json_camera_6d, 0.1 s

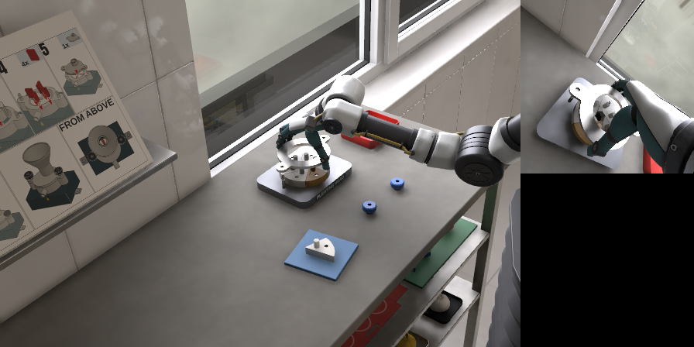R 105 -41 1608, 4 81 59, -76 -36 55, 96, tips 18 -20 119, 21 118 116, 4 118 118, -13 114 117, -28 110 98. Base. Camera 972, -8 -81 -57
{"arm": {"position": [0.105, -0.041, 1.608], "rotation": [-0.653, 0.470, -0.594, -0.756, -0.358, 0.548], "gripper": 0.096, "thumb": [0.018, -0.020, 0.119], "index": [0.021, 0.118, 0.116], "middle": [0.004, 0.118, 0.118], "ring": [-0.013, 0.114, 0.117], "little": [-0.028, 0.110, 0.098]}, "base": [0.000, 0.000, 0.000]}

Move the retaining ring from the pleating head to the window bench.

{"arm": {"position": [0.122, -0.048, 1.592], "rotation": [-0.653, 0.470, -0.594, -0.756, -0.360, 0.547], "gripper": 0.096, "thumb": [0.017, 0.008, 0.126], "index": [0.020, 0.098, 0.123], "middle": [0.004, 0.107, 0.121], "ring": [-0.012, 0.109, 0.119], "little": [-0.028, 0.110, 0.098]}, "base": [0.000, 0.000, 0.000]}
